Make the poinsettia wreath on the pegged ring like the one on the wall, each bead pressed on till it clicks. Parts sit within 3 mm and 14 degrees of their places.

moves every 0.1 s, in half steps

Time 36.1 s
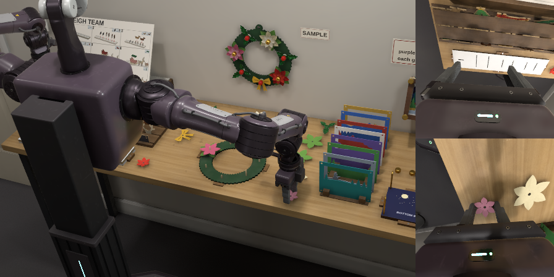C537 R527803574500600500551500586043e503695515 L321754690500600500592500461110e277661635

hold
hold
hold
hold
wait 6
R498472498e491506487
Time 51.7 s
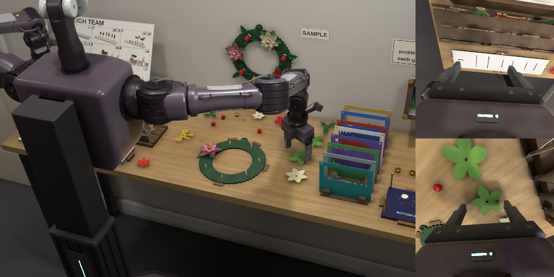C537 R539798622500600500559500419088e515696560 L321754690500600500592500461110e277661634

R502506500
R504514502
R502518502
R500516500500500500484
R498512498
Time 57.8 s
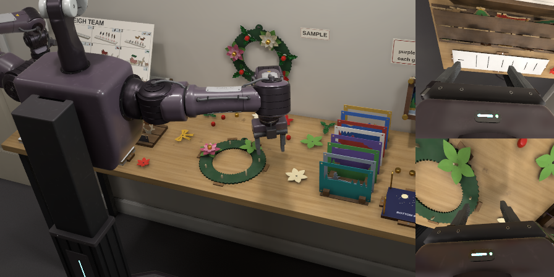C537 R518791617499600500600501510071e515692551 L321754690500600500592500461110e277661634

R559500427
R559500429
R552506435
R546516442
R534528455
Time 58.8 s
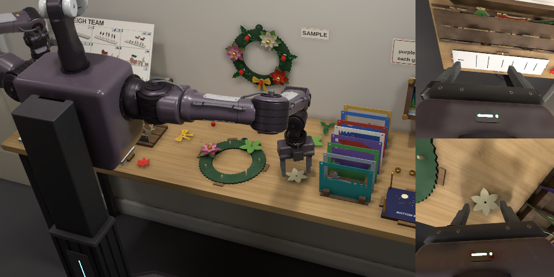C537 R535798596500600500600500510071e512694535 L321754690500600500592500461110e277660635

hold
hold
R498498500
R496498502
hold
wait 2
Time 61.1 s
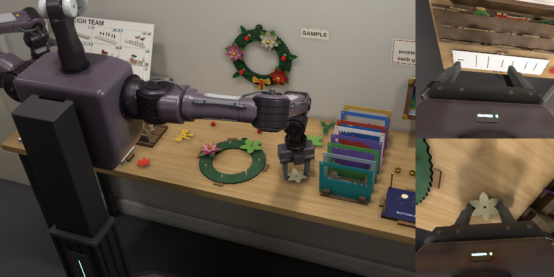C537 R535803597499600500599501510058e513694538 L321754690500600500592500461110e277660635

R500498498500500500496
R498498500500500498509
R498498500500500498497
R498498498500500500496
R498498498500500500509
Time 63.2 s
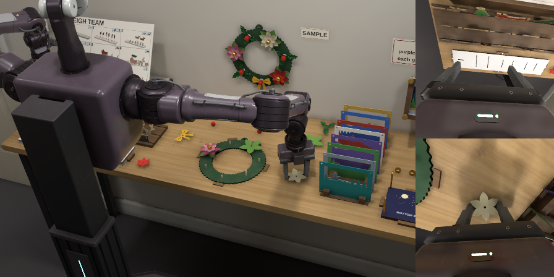C537 R535803597499600500599501510055e513694538 L321754690500600500592500461110e277660635

hold
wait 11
R500472498
R498446500
R487444511500504500500
R478456524500508500500
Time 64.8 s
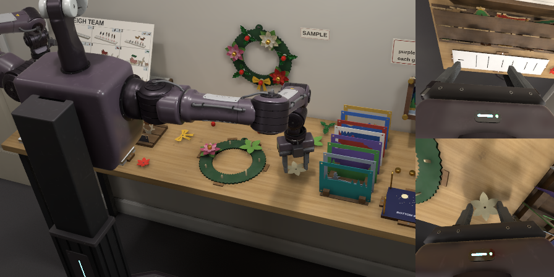C537 R534794598499600501600501509055e512693535 L321754690500600500592500461110e277660635

R464476541498512500500
R453492556500516500500
R446498565500520500500e513494557 Le502500502
R443498569500520500500
R443496569500520500500
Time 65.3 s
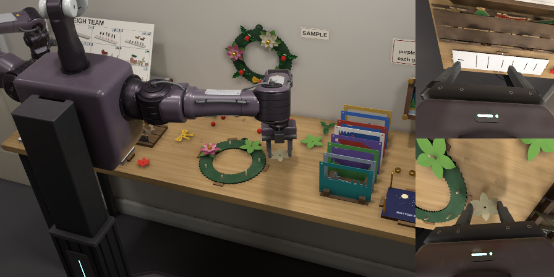C537 R522791614500600500600500494055e515692547 L321754690500600500592500461110e277661635

R439500567500522500500
R439498569502522500500
R441498569502520500500
R446502563500520500500
R455504556500518500500e492500568
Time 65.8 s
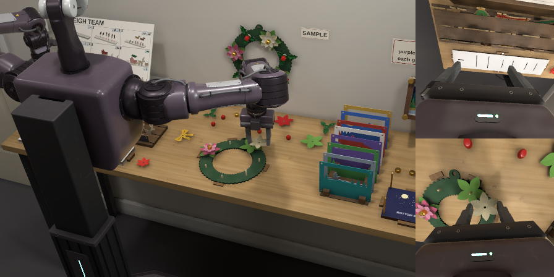C537 R506792633500600500596500474055e515693566 L320754690500600500592500461110e277661634

R466510541502512500500e493500556
R475512526502508500500
R487508511
hold
hold
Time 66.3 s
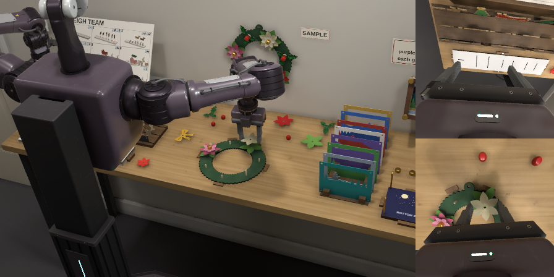C537 R500794640500600500594500467055e513694574 L320754690500600500592500461110e277661634

hold
hold
hold
R502500496
hold
hold
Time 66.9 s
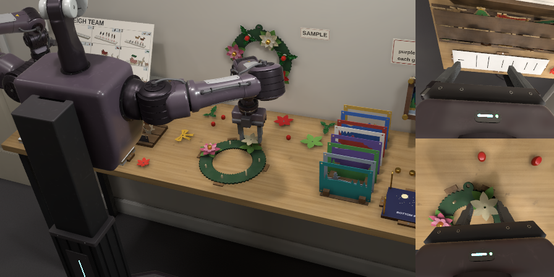C537 R500794640500600501594500467055e513694573 L320754690500600500592500461110e277661634

hold
R500500498
R500504498500502500500
R500506498
R500508498
R500512498
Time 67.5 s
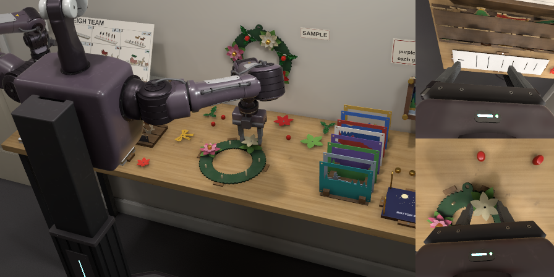C537 R501796640500600500594500466055e513694574 L320754690500600500592500461110e277661634

R500516498
R500518498
R500516498500500500513
R500508498
R500502498
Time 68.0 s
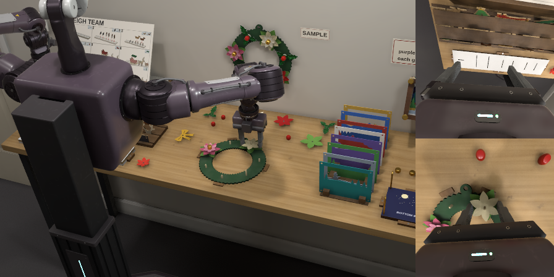C537 R501800640500600500594500466055e513696575 L320754690500600500592500461110e277661634

hold
hold
hold
hold
hold
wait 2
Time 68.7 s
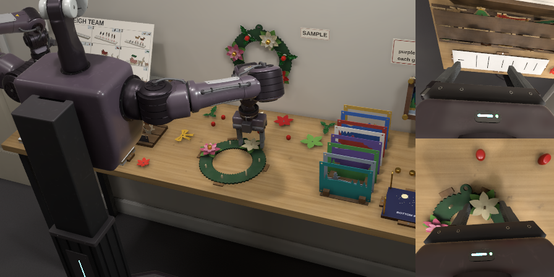C537 R501800640500600500594500466068e513696575 L320754690500600500592500461110e277661634

R500480498
R500462500500500500487
R501460514504504498500
R503470532508510499500
R507484555511516495500
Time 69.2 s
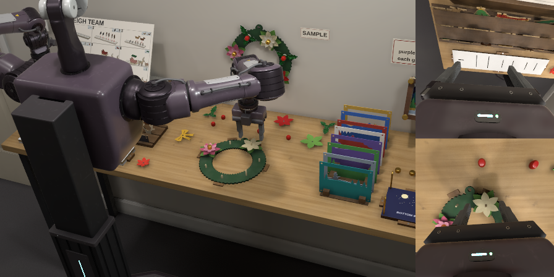C537 R501792643501600503593501463058e513694574 L320754690500600500592500461110e277661634

R511494571515522493500
R512498582517524492500e486504545
R514500586517526490500e481504552
R514498590517528488500e476506558
R512500588517528488500
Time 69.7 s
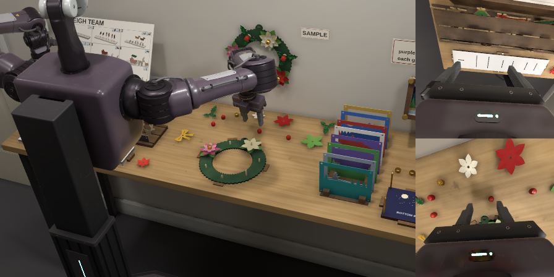C537 R505792666512598516582500442055e509695587 L320754690500600500592500461110e277661634

R512504584515524489500
R515512574513520489500
R514522560511516491500
R514528542509512493500
R508518521
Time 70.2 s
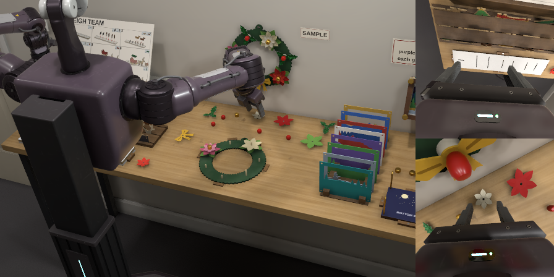C537 R508797685524594523570500428055e500701601 L320754690500600500592500461110e277661634

R504504502
hold
hold
hold
R500500498
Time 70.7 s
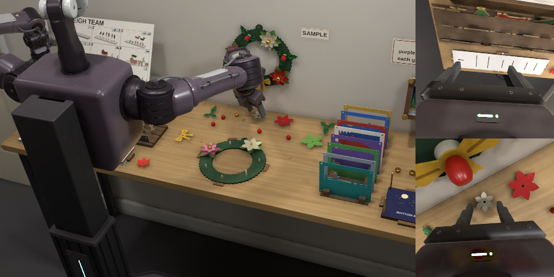C537 R509797686524594524570500428055e500702601 L320754690500600500592500461110e277661634

R502504500
R506512505500498500500
R508518505
R508518503
R506512503
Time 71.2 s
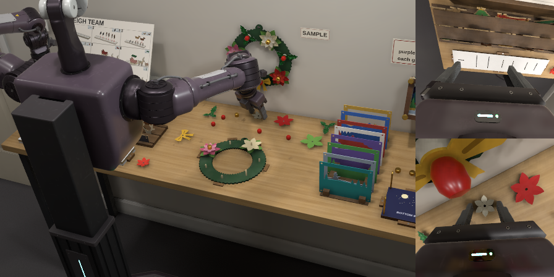C537 R510801688524594524570500429055e498704603 L320754690500600500592500461110e277661634

R502506500
hold
hold
R500498496500500500497
hold
hold
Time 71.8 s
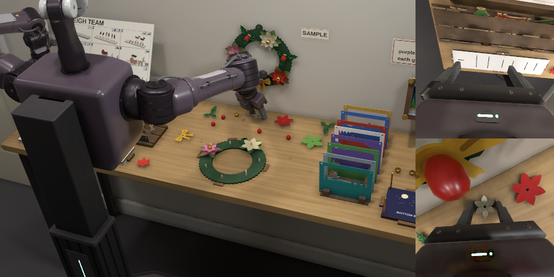C537 R510802688524594524570500429052e498704603 L320754690500600500592500461110e277661634

R500500498500500500497
hold
R500498498500500500497
hold
R500498496502500500497
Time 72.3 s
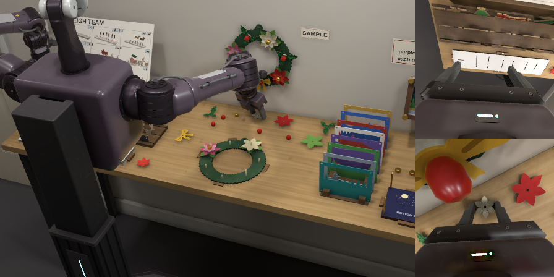C537 R510802688524594524570500429044e498704604 L320754690500600500592500461110e277661634

hold
R500500496500500500497
hold
R500498498
hold
hold
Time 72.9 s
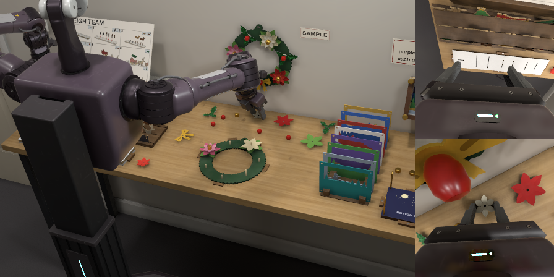C537 R510802688524594524570500429042e498704603 L320754690500600500592500461110e277661634

hold
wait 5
R495472489e504482500
R488448481500498500500e518466482
R483446462500486500500e532464463
R482462440500472502500
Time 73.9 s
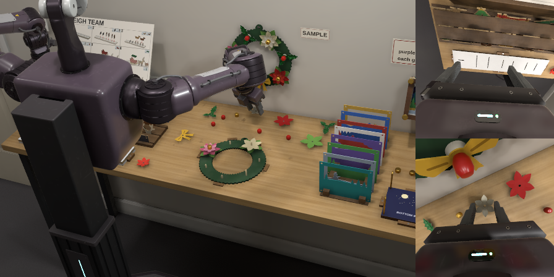C537 R507793682522594526576500434042e502698598 L320755690500600500592500461110e277661634

R486478418500456502500
R487492400500442500500
R485500386500432500500
R481500380500426500500
R481502388500430500500e517488387
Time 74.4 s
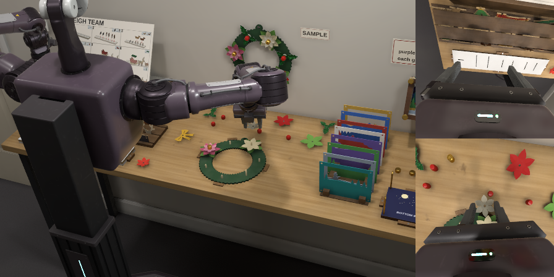C537 R503791653504594534599500488042e515694567 L321754690500600500592500461110e277661634

R483504404500440502500
R487508428500454502500
R493510451500468500500
R496506476500482500500
R499500492
